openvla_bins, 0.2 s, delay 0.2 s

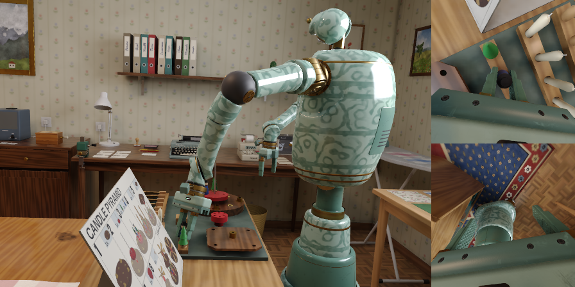R 256 141 1769, -6 99 15, 62 -8 78, 110. L -97 274 1077, -25 95 -17, -83 -12 54, 22. Base. Camera 483, 5 -99 -15

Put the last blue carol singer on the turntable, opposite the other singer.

128 128 128 128 128 128 255 128 120 128 128 131 129 0 128 128 128
